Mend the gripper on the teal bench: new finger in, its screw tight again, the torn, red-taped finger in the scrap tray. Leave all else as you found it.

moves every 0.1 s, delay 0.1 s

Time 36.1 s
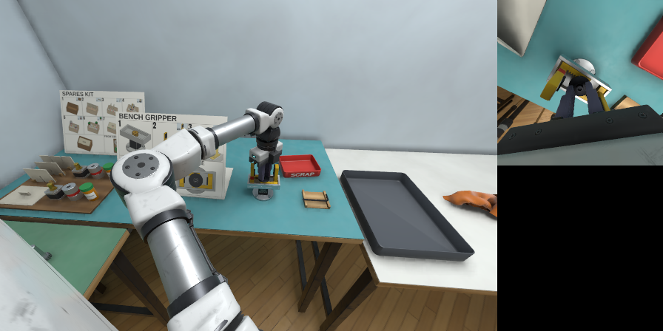C538 R517612375500600500585500552021e457559308

R500500500499559500500
R500501500499559499500
R500500500500558499500
R500500500500558500500
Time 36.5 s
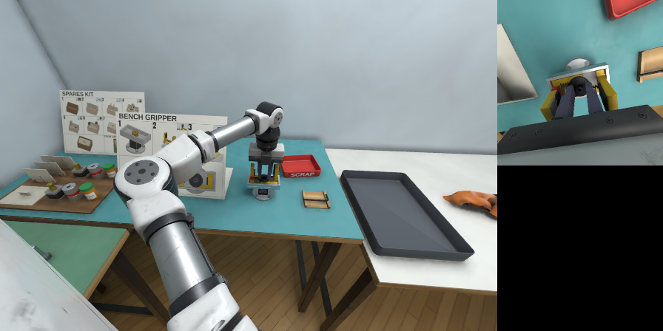C538 R517612375500600500596500472021e457562309

R500500500500558500500
R501500500499559500500e500512503
R500500500499559500500
R500500500499559500500
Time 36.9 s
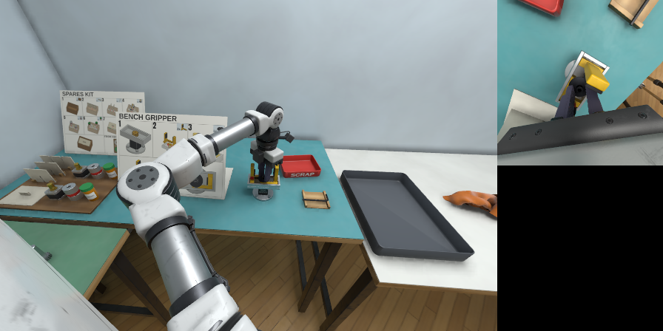C538 R517612375500600500544500410021e457566310

R500500500499558500500
R500500500499558500500
R500500500499558499500
R500500500500559499500
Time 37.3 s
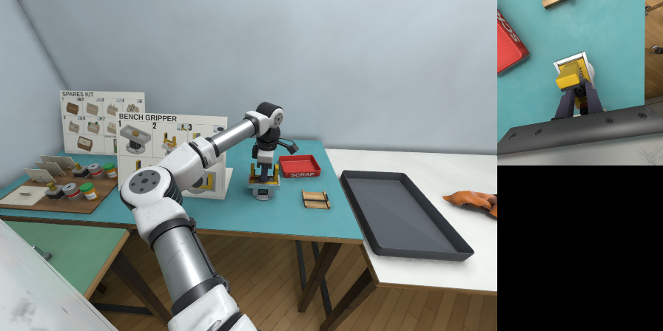C538 R517612375500600500464499407021e457568310

R500500500500559500500
R500500500500558500500
R501500500499558500500
R500500500499559500500e501509502
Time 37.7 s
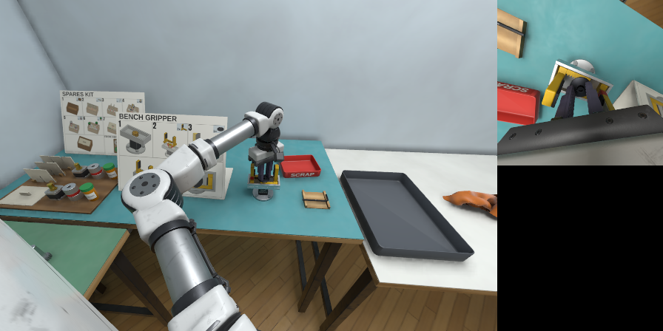C538 R517612375500600500407500464021e457570310

R500500500499559500500
R500501500500558500500
R500500500500555500479
R500500500500539500500
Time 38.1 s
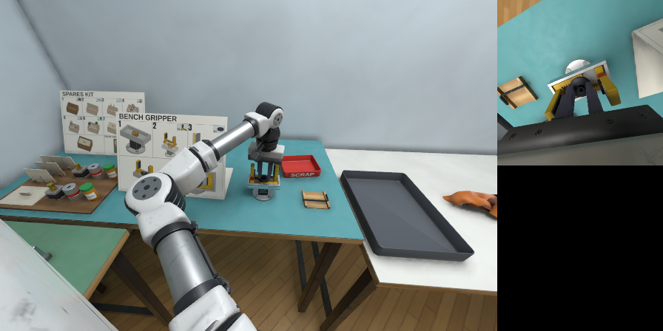C538 R517612375500600500410500543021e457573311

R501500500500521500500
hold
R502500499500498500500
R501500499500477500500
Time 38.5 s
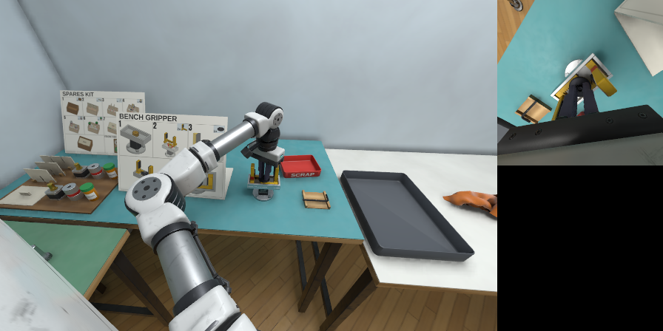C538 R516612375500600500418500558012e457573311

R501500499500457500500
R501500499500446500500e500482497
R501500499500444500500
R501500499501443500500
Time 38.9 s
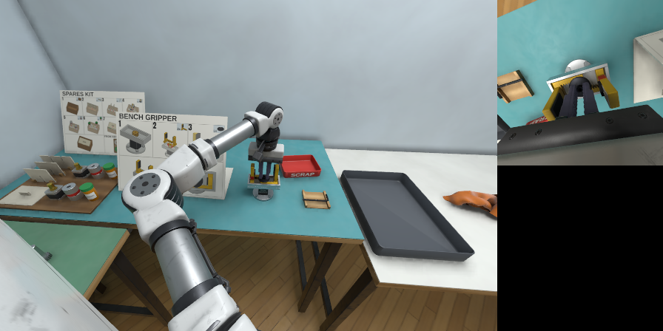C538 R517612375500600500400500495012e457568310

R501500499500443500500
R501500499500443500500
R501500499500443500500
R501500499500443500500
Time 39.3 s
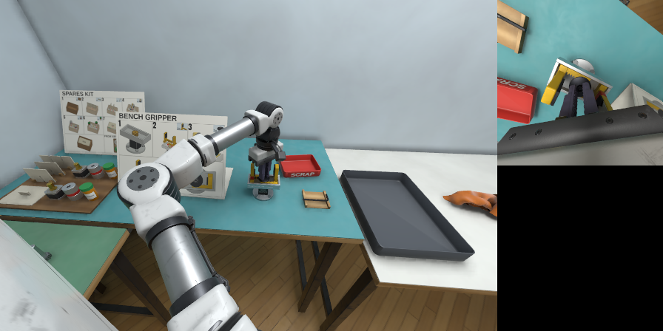C538 R517612375500600500434500425012e457565309

R501500499501444500500
R501500499501444500500
R501500499501443500500
R501500499500443500500
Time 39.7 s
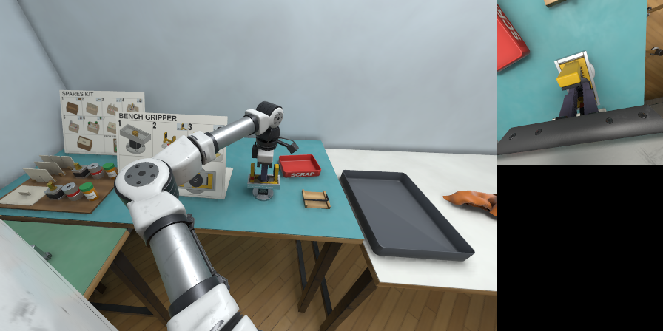C538 R517612375500600500506500400012e457562309

R501500499500443500500
R501500499501443500500
R501500499501443500500e500494498
R500500499501443500500
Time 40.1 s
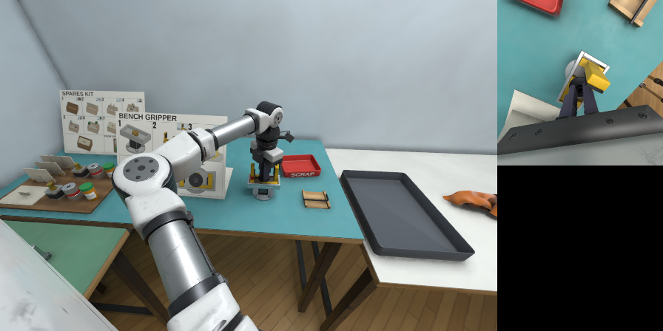C538 R517612375500600500575500434012e458559308

R500500499500444500500
R500500499500444500500
R501500499500443500500
R500499499500443501500
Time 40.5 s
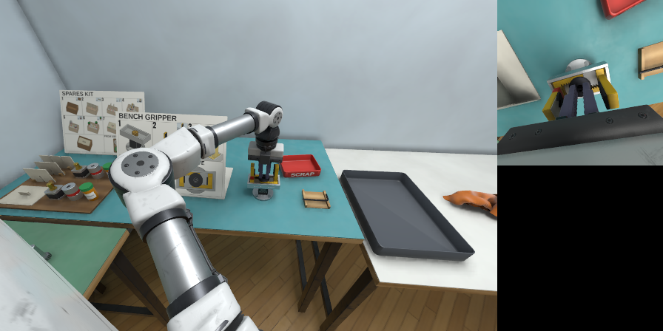C538 R517612375500600500600500506012e458555307

R500499499500443501500
R500499499501443501500
R500500499501443500500e501494499
R500500499500444500500e499503501
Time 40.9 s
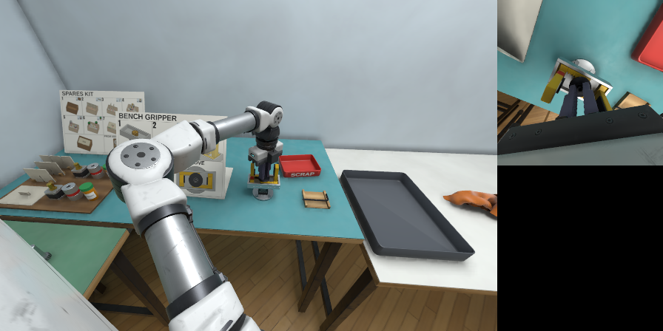C538 R517612375500600500565500576012e459551306

R500500499500444500500e499505502
R500499499500444500500
R500499499500444500500
R500499499501444500500
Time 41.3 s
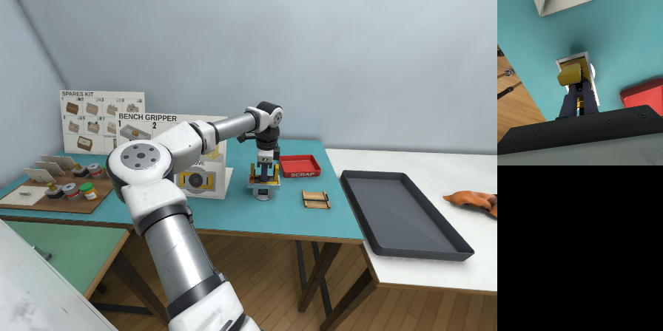C538 R517612375500600500492500600012e460550306

R500499499501448501500
R500499499500466501500
R500499499500486500500
hold
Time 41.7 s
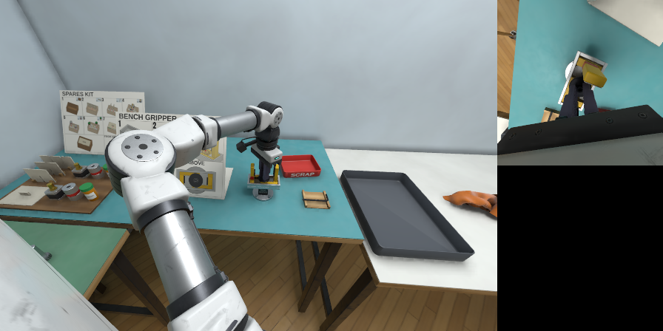C538 R517612375500600500445500584012e461546305

hold
R500500500500500500500
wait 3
R500500499500500500510
hold
R500499499499503500500
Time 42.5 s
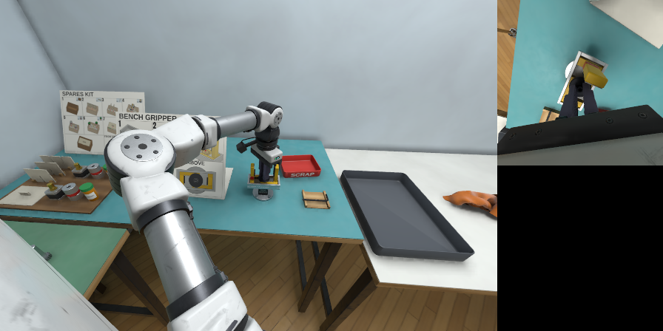C538 R517612375500600500445500583019e461546305

R500499500499509500500
R500500500500528500500
R500501500500546500500
R500501500500556500500
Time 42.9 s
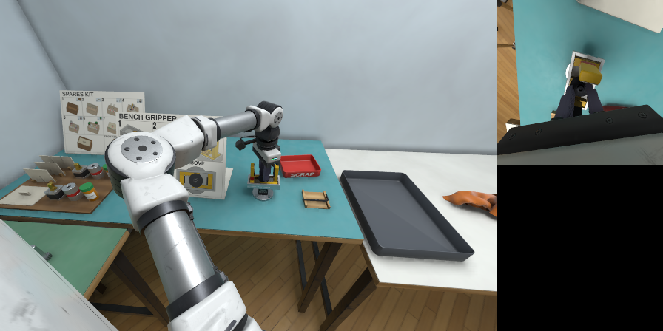C538 R517612375500600500478500598022e460549306

R500500501499558500500
R500500500499559500500
R501500500499559500500
R500500500500558499500e496515503
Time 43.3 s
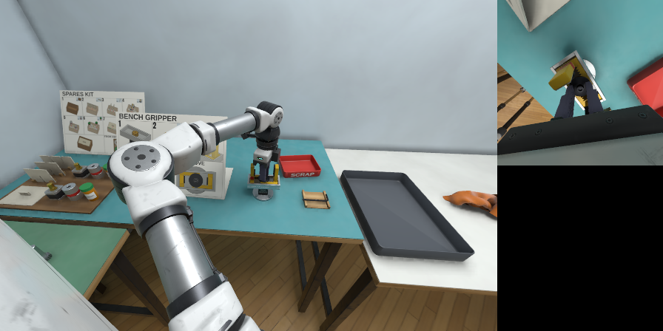C538 R517612375500600500557501582022e459554307

R500500500500558499500
R500500500500558500500
R500500500499559500500
R501500500499559500500
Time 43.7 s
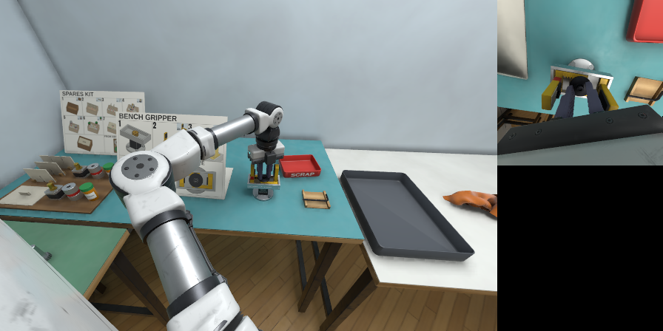C538 R517611375500600500599500513022e458559308

R500501500499559500500
R500500500500558500500
R500500500500558499500
R500500500499558500500
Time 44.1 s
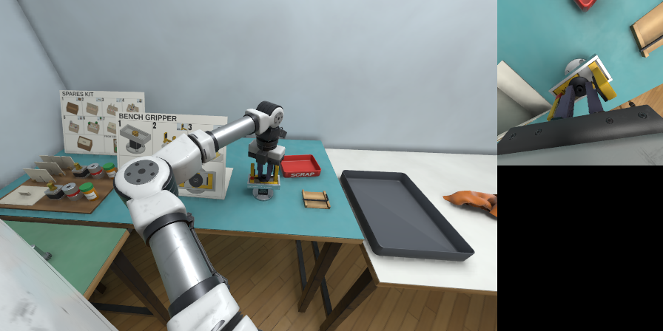C538 R517612375500600500577500436022e457562309

R500501500499559500500e500512503
R501500500500559500500
R500500500499558499500
R500499500499558500500
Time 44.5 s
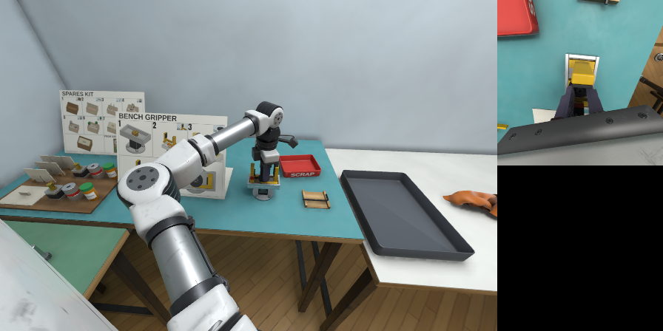C538 R517611375500600500504500400022e457566310

R500500500499559500500
R500501500500559500500
R500500500500558499500
R500500500499558500500
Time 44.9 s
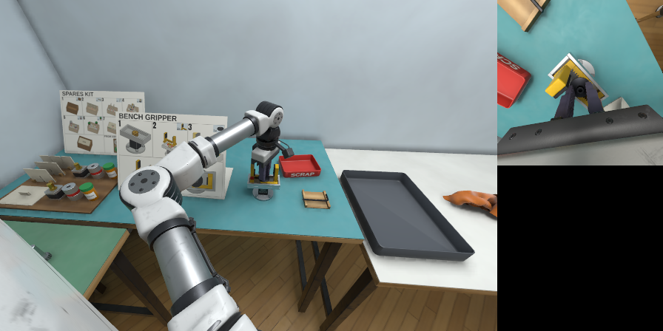C538 R517612375500600500429500429022e457568310

R500500500499559500500
R501501500499559500500
R500500500500558500500
R500500500500558500500e500507501
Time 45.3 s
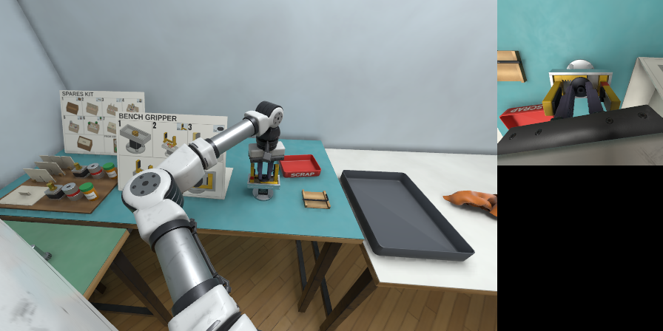C538 R517612375500600500400500505022e457570311

R500500500500555500478
R501500500499540500500
R500500500499521500500
R500500500500507500500
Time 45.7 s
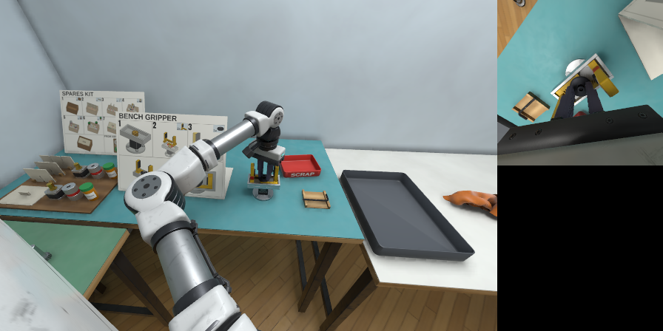C538 R517611375500600499419500558022e457572311

R500500500500497500500
R501500499500477500500
R501500499500457500500
R501500499501446500500
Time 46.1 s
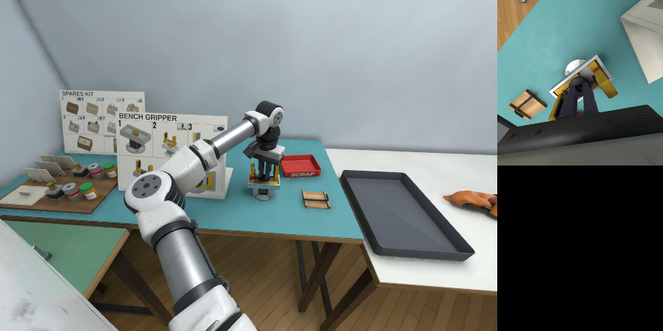C538 R516611375500600500406500533012e457571311

R501500499501444500500
R501500499500444500500
R501500499500443500500
R501500499500443500500
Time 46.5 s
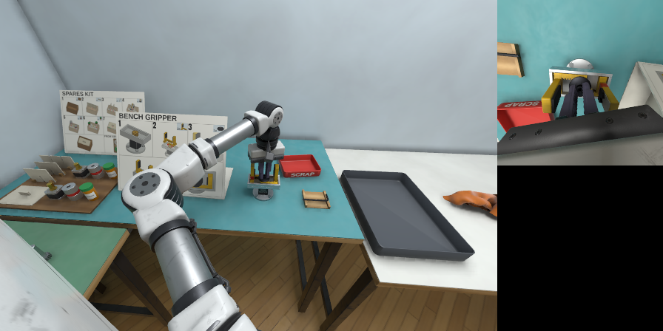C538 R516611375500600500410500457012e457569310

R501500499500443500500
R501500499500443500500
R501500499501443500500
R501500499501444500500
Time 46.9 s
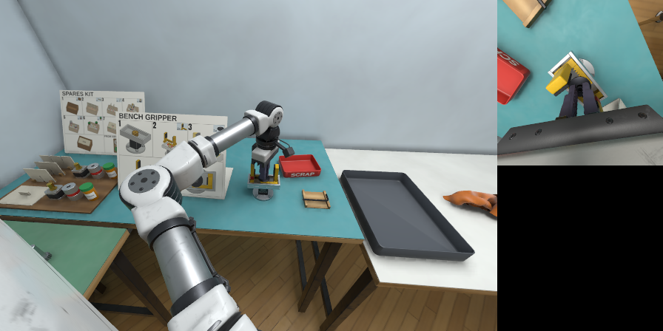C538 R516611375500600500468500405012e457567310

R501500499501444500500
R501500499500443500500
R501500499500443500500
R501500499501443500500
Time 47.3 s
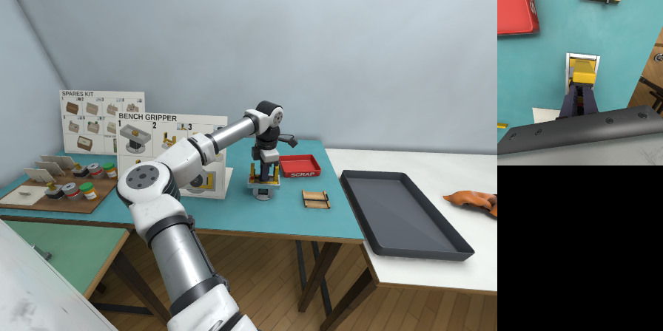C538 R517611375500600500544500410012e457564309

R501500499501443500500
R501500499501443500500
R501500499500444500500
R501500499500444500500e501494499
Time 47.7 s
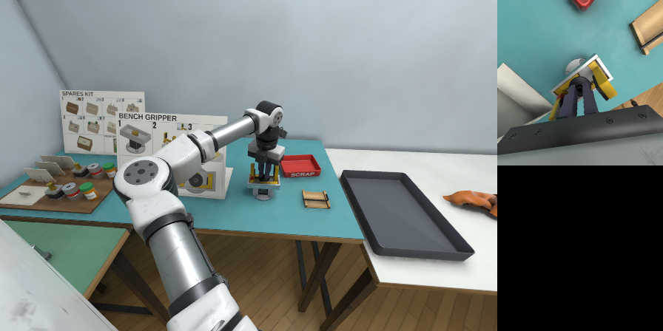C538 R517611375500600500595500468012e457560309

R501500499501443500500
R501500499501443500500
R501500499500443500500
R500500499500443500500
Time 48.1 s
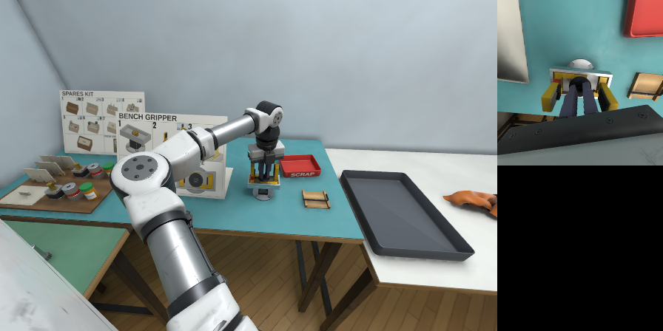C538 R517611375500600500590500544012e458557308

R500500499500443500500
R500500499500444500500
R500500499500444500500
R500499499500443501500
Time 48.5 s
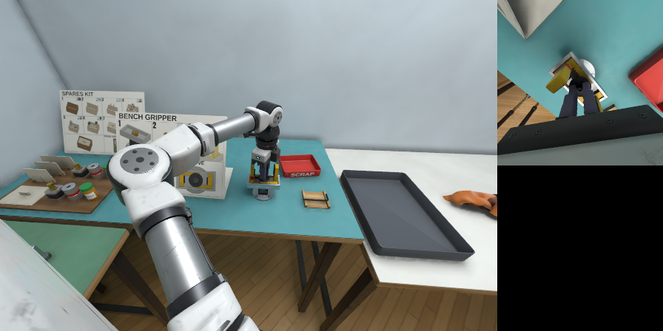C538 R517611375500600500532500595012e459553307

R500499499500443501500
R500499499500443500500
R500499499500447500500
R500499499500466500500
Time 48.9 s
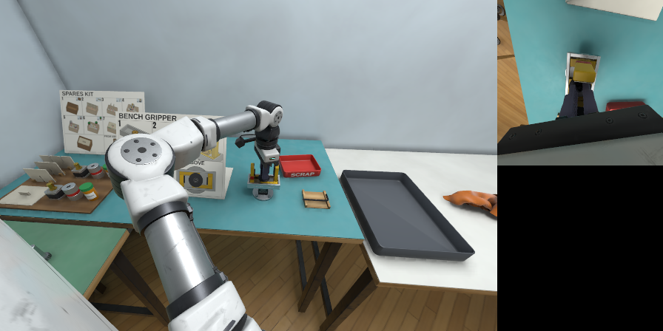C538 R517611375500600500456500590012e461547306

R500499499500486501500
hold
hold
R500499499500499500510
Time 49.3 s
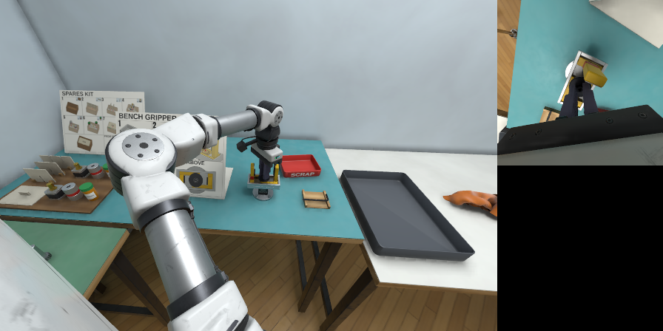C538 R517611375500600500445500584012e461546306

hold
R500499499500503500500
R500499499500510500500
R500500500500528500500
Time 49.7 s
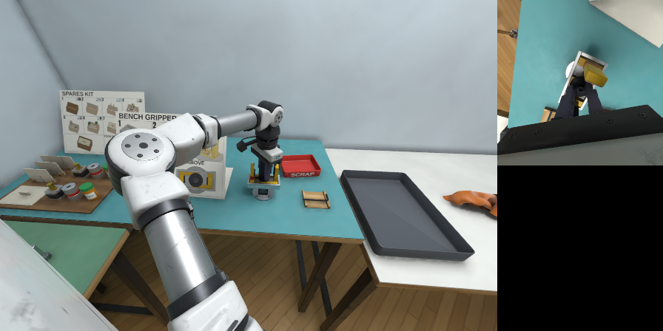C538 R517611375500600500449500586022e461546306

R500501500499546500500e494514503
R500501500499556500500
R500500501500558500500
R500500500500559500500
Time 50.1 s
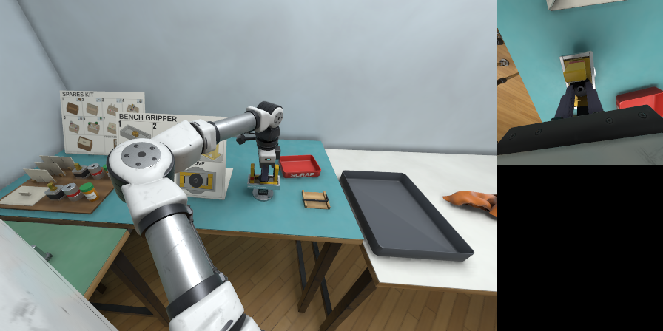C538 R517612375500600500519500598022e459552307

R500500500499559500500
R500500500499558500500
R500501500499558499500
R500500500499558499500e497514502
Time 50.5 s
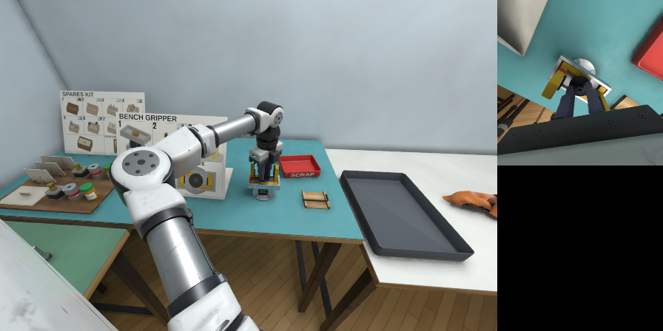C538 R517612375500600500585500552022e458557308

R500500500500559500500
R501500500500559500500
R500500500500558500500
R500500500499558500500
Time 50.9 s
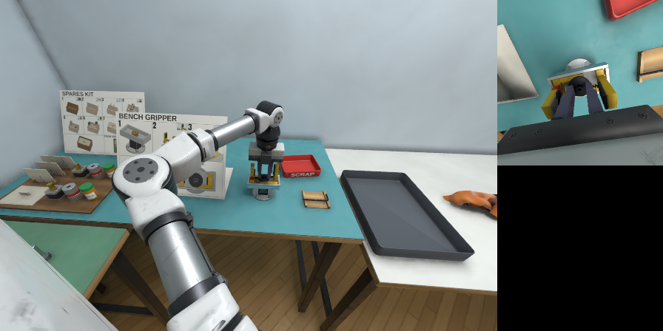C538 R517611375500600500596500472022e457561309

R500500500499559500500
R501501500499559500500
R500500500499558499500
R500500500499558500500
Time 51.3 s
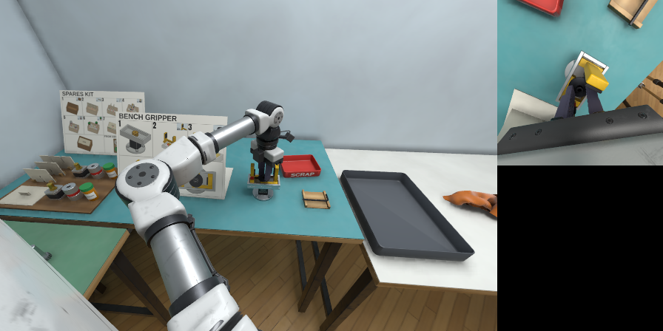C538 R517611375500600500544500410022e457564309

R500500500500558500500e499511502
R501500500500559500500
R500500500499559500500
R500500500499559500500
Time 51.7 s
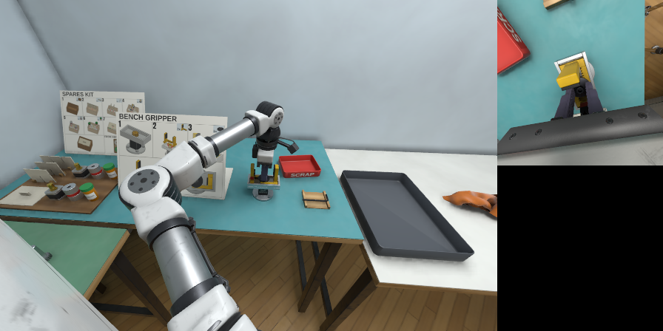C538 R517612375500600500464500407022e457568310

R500500500499558499500
R500500500499558500500
R500500500500558500500
R500500500500559500500
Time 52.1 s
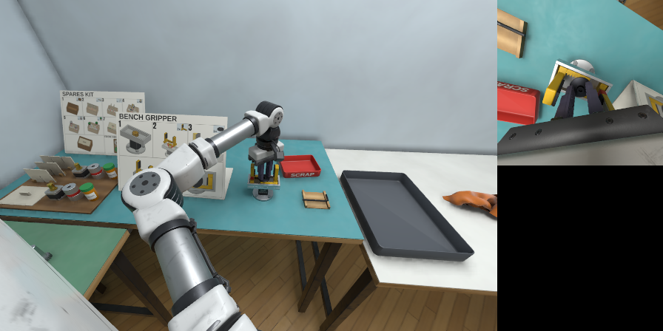C538 R517612375500600500407500464022e457570310

R500500500499559500500
R500500500499559500500e501509502
R501500500499555500478
R500501500500539500500
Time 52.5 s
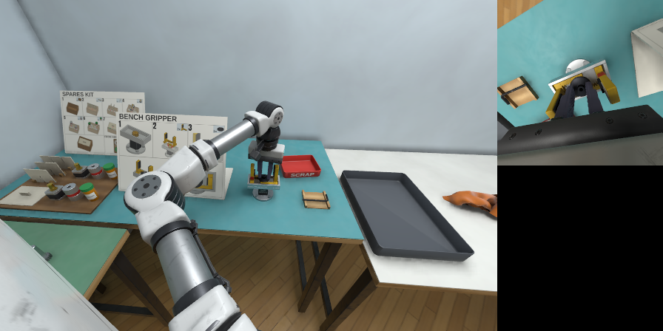C538 R517612375500600500410500543022e457573311

R500500500500521500500
hold
R501500499500497500500
R501500499500476500500
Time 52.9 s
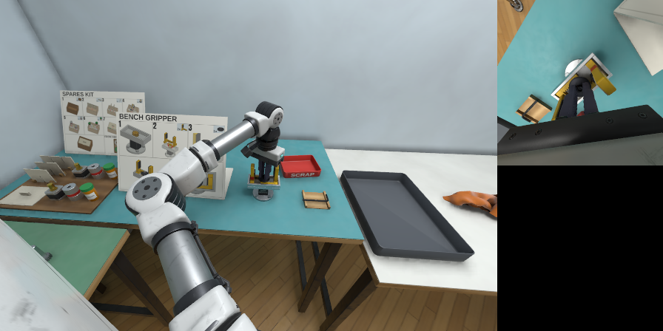C538 R516612375500600500418499558012e457573311

R501500499500455500500
R501500499500444500500
R501499499500441500500
R501500499501441500500
